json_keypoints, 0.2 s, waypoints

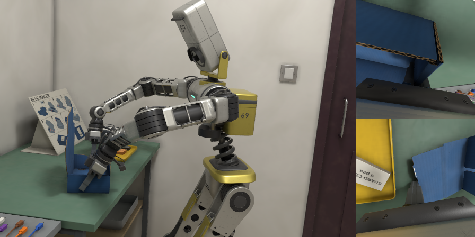R 494 -280 821, 6 27 -96, 1 96 27, 0. L 518 97 828, 52 -5 -85, 1 100 -6, 9. Base. Camera 457 1539 1376, -18 -96 -19, -98 17 7
{"right": {"points": [486.1, -311.9, 936.5, 493.5, -289.5, 818.4, 493.8, -270.2, 823.7]}, "left": {"points": [455.6, 103.5, 929.8, 518.5, 111.6, 826.8, 518.2, 82.2, 828.5]}, "base": [0.0, 0.0, 0.000]}

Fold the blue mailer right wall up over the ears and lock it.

{"right": {"points": [474.4, -305.7, 945.1, 493.0, -277.5, 829.5, 493.2, -258.4, 836.0]}, "left": {"points": [454.3, 97.4, 925.0, 520.0, 109.2, 824.3, 519.7, 81.1, 824.7]}}
